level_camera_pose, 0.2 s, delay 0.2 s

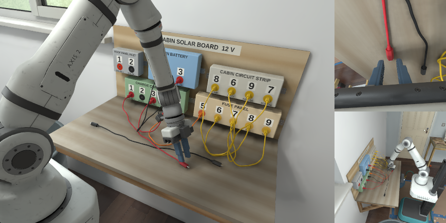R 89 504 600, 30 91 -29, 68 1 73, 25. Camera 547, 3 48 88, 100 -6 0
R522626400530591471568501573025

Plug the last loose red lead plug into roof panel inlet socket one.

R522630400530591471568501573025
